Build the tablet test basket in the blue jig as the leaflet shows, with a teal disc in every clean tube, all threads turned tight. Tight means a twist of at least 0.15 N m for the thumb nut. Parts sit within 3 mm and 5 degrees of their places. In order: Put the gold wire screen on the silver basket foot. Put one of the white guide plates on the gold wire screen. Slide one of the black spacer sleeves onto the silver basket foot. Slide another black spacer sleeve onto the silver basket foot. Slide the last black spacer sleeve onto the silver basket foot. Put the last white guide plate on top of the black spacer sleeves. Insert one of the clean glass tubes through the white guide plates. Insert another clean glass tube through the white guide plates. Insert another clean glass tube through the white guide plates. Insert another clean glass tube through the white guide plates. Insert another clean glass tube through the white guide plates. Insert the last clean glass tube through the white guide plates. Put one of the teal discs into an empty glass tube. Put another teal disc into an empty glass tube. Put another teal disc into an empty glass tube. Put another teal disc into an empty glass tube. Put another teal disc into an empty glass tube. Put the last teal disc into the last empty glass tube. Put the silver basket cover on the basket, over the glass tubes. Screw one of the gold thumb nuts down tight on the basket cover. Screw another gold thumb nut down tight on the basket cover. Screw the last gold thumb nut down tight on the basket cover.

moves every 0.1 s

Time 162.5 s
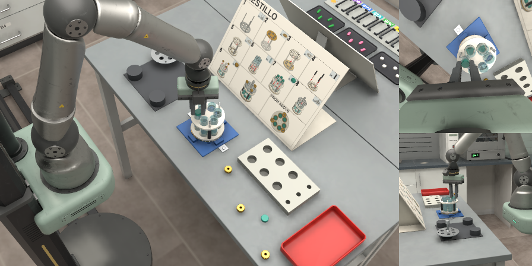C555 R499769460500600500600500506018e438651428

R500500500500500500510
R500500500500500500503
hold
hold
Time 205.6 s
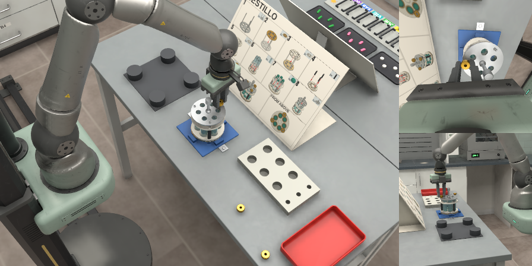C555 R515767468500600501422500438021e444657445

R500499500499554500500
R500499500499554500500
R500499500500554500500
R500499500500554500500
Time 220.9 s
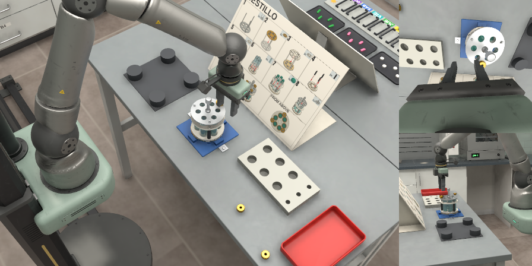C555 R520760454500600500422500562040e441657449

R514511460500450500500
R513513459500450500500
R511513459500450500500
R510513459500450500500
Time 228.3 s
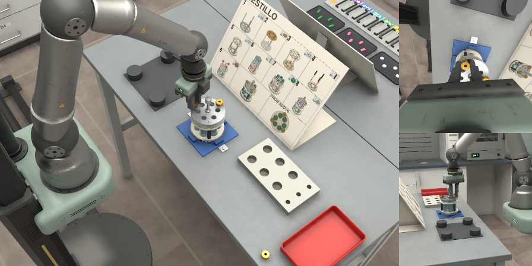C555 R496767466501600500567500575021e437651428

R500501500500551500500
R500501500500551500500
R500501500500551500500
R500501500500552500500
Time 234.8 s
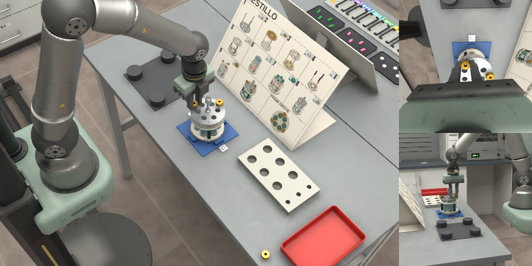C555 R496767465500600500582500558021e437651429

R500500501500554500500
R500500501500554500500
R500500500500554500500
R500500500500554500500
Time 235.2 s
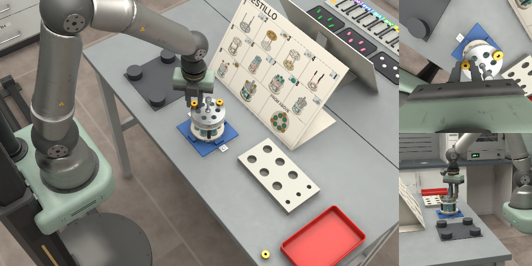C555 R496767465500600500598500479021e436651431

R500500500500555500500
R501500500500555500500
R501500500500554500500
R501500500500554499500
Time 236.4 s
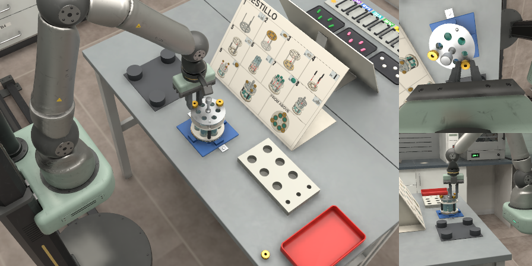C555 R496767466500600500409500460021e433651436

R500500500500554500500
R500500499500554500500
R500500499500554500500
R500500500500553500500
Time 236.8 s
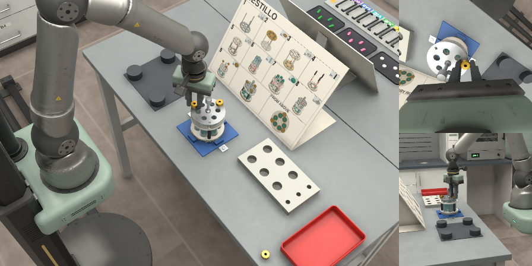C555 R496767466500600500409500540021e432651438

R500500500500548500500
R500500500500538500500
R500500500500522500500
hold
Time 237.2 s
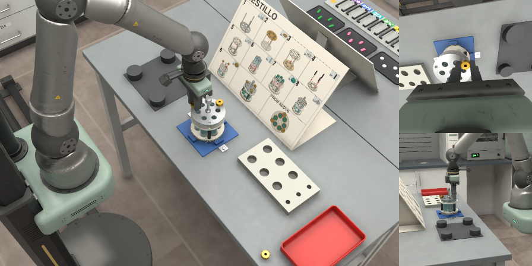C555 R496767466500600500444500583021e431651439

hold
hold
R499500500500484500510
R499500500500466500505
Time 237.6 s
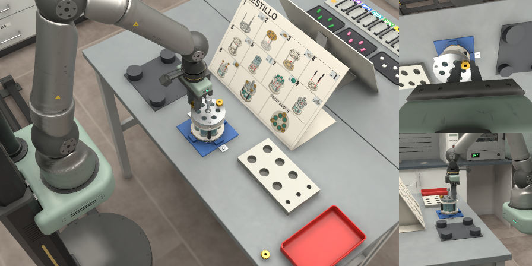C555 R496767466500600500437500578026e431651439

R500500500500455500500
R501500500500449500500
R500499500500446500500
R500499500500446500500
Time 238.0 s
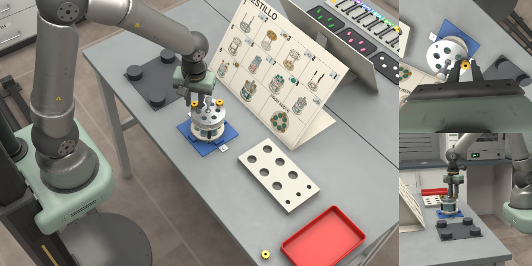C555 R496767466500600500401500514026e432651437

R500500500500446500500
R500501500500446500500
R500500500500446500500
R500500500500446500500
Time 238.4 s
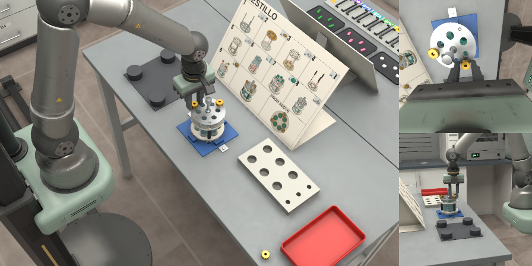C555 R496767466500600500423500436026e433651435

R500500500500446500500
R500500500500446500500
R500500500500446500500
R500500500500446500500
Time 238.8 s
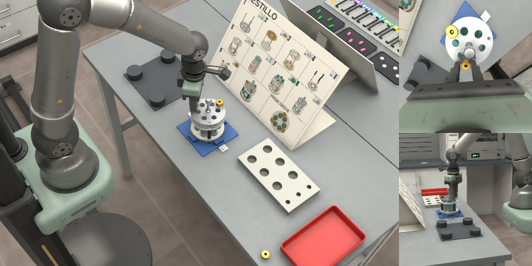C555 R496767466500600500496500400026e434651434

R500500500500446500500
R500500500500446500500
R500500500500445500500
R500500500500445500500
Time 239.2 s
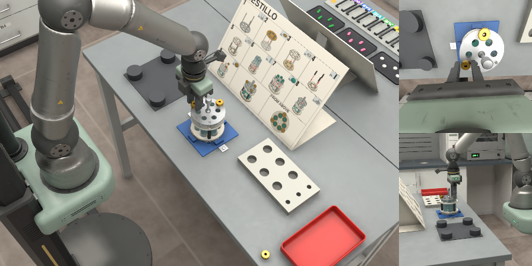C555 R496767466500600500572500430026e435651432

R500500500500446500500
R500500499500446500500
R500500500500446500500e504501493
R500500500500446500500
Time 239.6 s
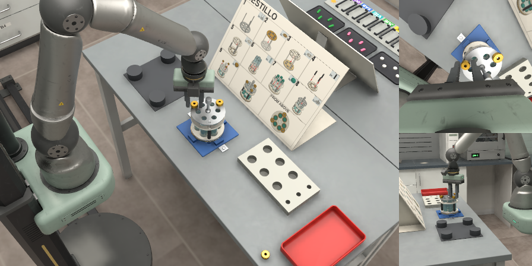C555 R496767466500600500600500506026e436651430

R500500500500446499500
R500500500500446499500
R500500500500446500500
R500500500500446500500
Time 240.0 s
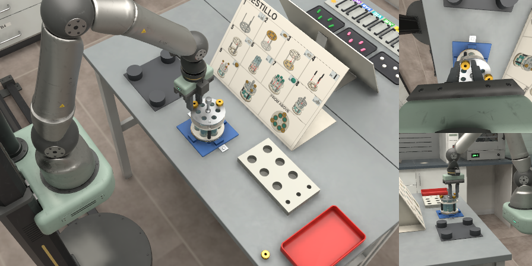C555 R496767466500600500562500578026e437651428

R500500500500446500500
R500500500500447500500
R500500500500453500500
R500500500500464500490
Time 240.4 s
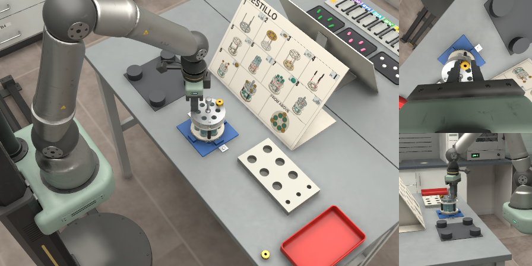C555 R496767466500600500489500599026e438651426

R500500500500494500500
R500500500500525500500
R500500500500543500500
R500500500500551500494
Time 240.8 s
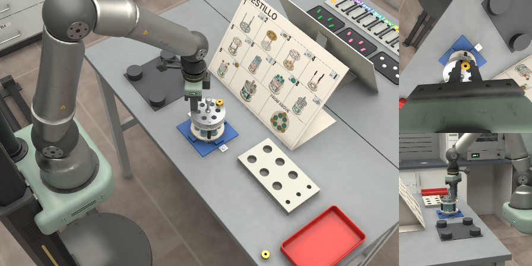C555 R496767465500600500512500599021e438651427

R500500500500554500500
R500500500500554500500
R500500500500554500500
R500500500500554500500
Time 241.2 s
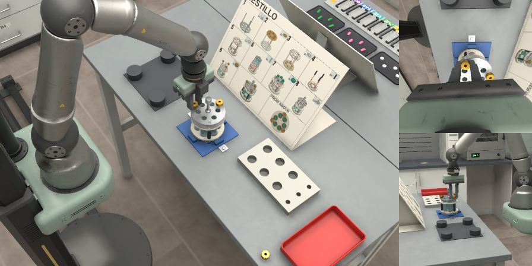C555 R496767466500600500582500558021e437651429

R500500500500554500500
R500500500500554500500
R500500500500554500500
R500500500500554500500
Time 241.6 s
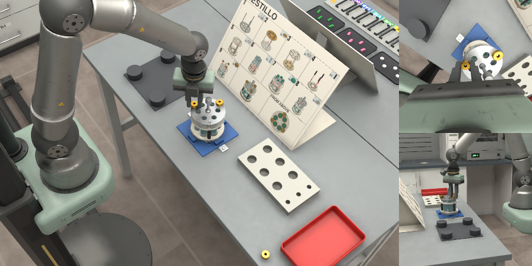C555 R496767466500600500598500478021e435651431

R500500500500554500500
R500500500500554500500
R500500500500554500500
R500500500500555500500
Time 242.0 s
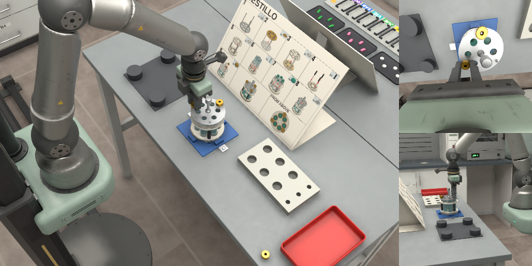C555 R496767466500600500550500413021e435651432

R500500500500555500500
R500500500500554500500
R500500500500554500500
R500500500500554500500
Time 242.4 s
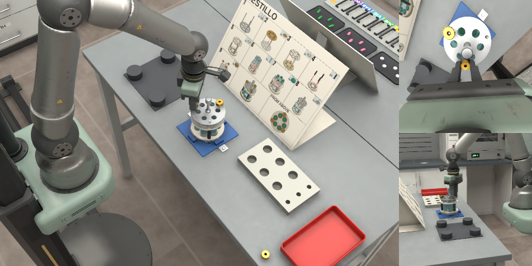C555 R496767465500600500469500405021e434651434

R500500500500554500500
R500500500500554500500
R500500500500554500500
R500500500500554500500
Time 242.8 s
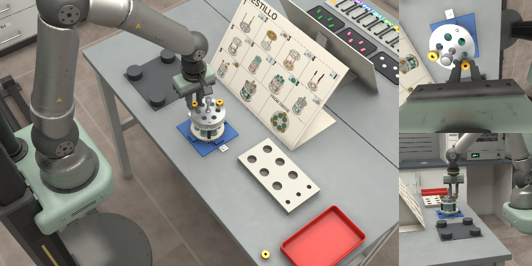C555 R496767465500600500409500460021e433651436

R500500500500554500500
R500500501500555500500
R500500501500555500500
R500500500500553500500
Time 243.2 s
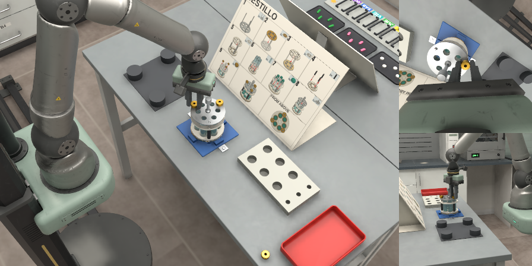C555 R496767466500600500409500541021e432651438

R500500500500547500500
R500500500500538500500
R500499500500522500500
hold
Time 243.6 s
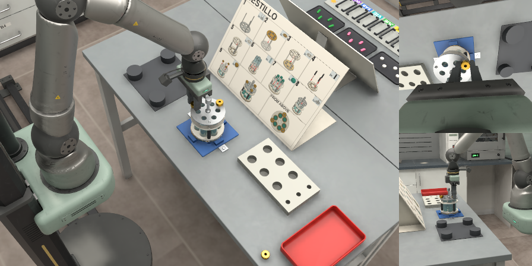C555 R496767466500600500444500583021e431651439

hold
hold
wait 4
R500498500500484500510
R500498500500467500505
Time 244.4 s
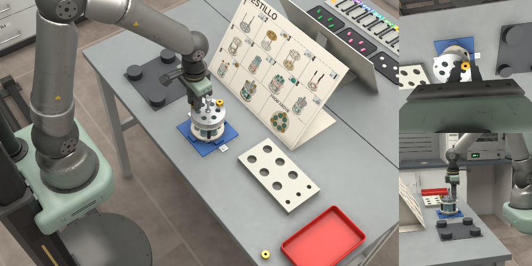C555 R496767466500600500437500577031e431651439

R500499500500456500500
R500501500500449500500
R500501500500446500500
R500500499500446500500
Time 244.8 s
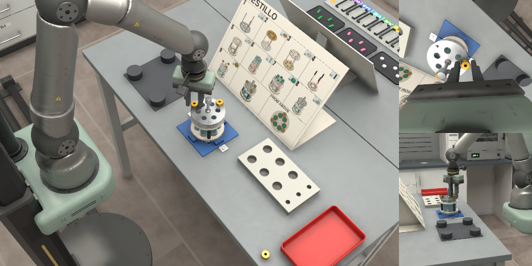C555 R496767466500600500401500514026e432651437

R500500499500446500500
R500500500500446500500
R500500500500446500500
R500500500500446501500
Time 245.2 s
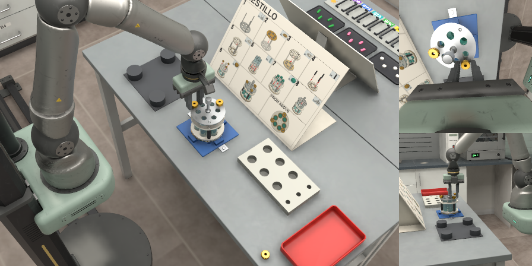C555 R496767465501600500423500436026e433651435

R500500500500446501500
R500500501500446500500
R500500500500445500500
R500500500500446500500
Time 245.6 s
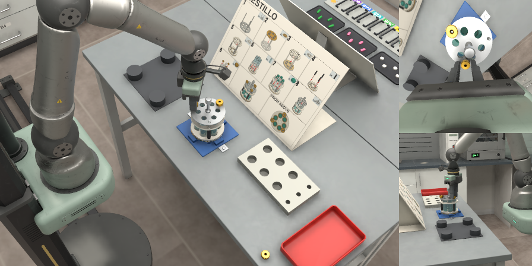C555 R496767466500600500496500400026e434651434

R500500500500446500500
R500500500500446500500
R500500500500446500500
R500500500500446500500
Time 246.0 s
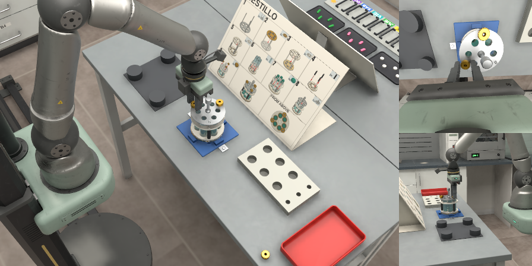C555 R496767466500600500571500430026e434651432

R500500500500446500500
R500500500500446500500e504500493
R500500500500446500500
R500500499500446500500
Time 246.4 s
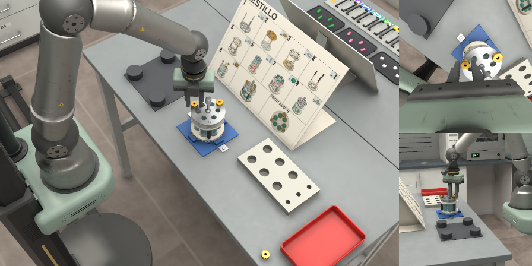C555 R496766465500600500600500506026e436651430

R500500500500445500500
R500500500500445500500
R500500500500446500500
R500500500500446500500
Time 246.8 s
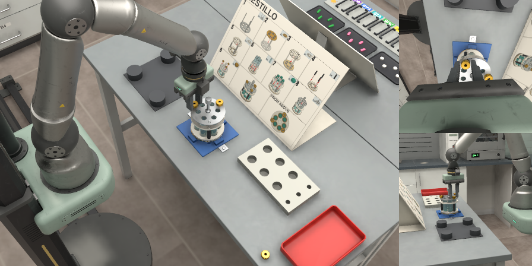C555 R496767466500600500562500578026e437651428

R500500500500446500500
R500500500500447500500
R500500500500453500500
R500500500501465500490
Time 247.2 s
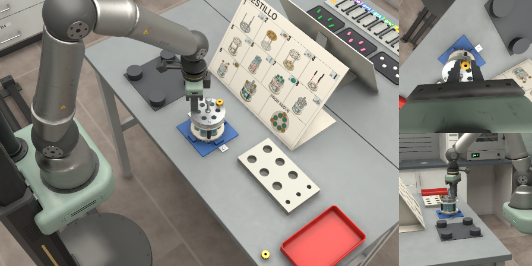C555 R496767465500600500488500599026e438651426

R500500500501494500500
R500500500500525500500
R500500500499543500500
R500500500500551500494
